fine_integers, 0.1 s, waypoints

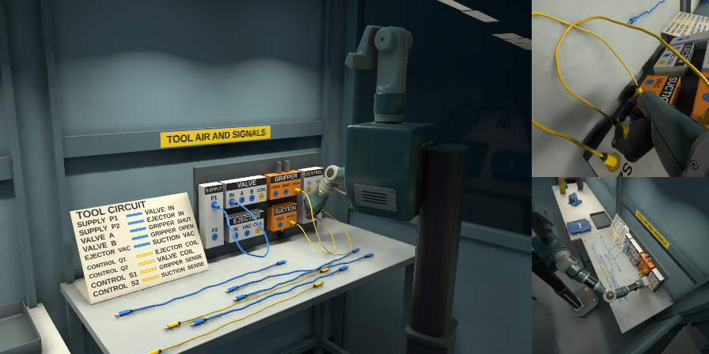R 565 -541 102, 41 -45 -80, 29 89 -35, 3, tips 17 34 107, 19 58 109, 6 45 63, -10 44 55, -23 42 51. Base. Camera -340 1050 661, 58 -79 -21, -81 -59 1
56484,-54134,10185,2810,25761,-5753,263,1740,3369,10678,1891,5767,10872,622,4497,6272,-1047,4361,5523,-2260,4190,5080,0,0,0

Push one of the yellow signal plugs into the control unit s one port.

56630,-54044,10703,2616,25416,-5733,59,1940,4569,9978,2028,4848,10345,625,4421,6352,-972,4303,5578,-2141,4142,5072,11,-1,4
